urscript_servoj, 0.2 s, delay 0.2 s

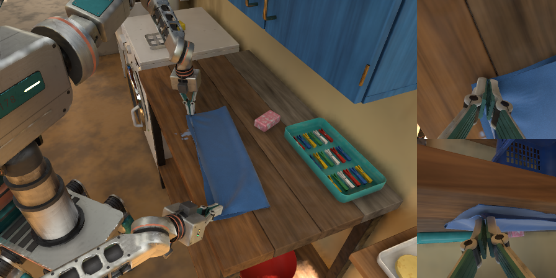R joints 74 21 -85 82 -97 34 -39, 650 102 32, 26 81 -53, -97 23 -12, 1. L joints -5 108 -8 130 110 -81 165, 377 495 29, 3 11 -99, 98 17 5, 1. Torso joints 258. Camera 841 -386 792, -30 67 -68, 92 40 0
servoj([1.2919, 0.3629, -1.4840, 1.4350, -1.6998, 0.5908, -0.6879]) # right
rq_move(252) # right
servoj([-0.0904, 1.8890, -0.1351, 2.2633, 1.9268, -1.4141, 2.8736]) # left
rq_move(252) # left
set_torso([0.258])

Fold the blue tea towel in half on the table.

servoj([1.2830, 0.3690, -1.4831, 1.4413, -1.6992, 0.5842, -0.6868]) # right
rq_move(255) # right
servoj([-0.1182, 1.8898, -0.1151, 2.2636, 1.9266, -1.4167, 2.8826]) # left
rq_move(255) # left
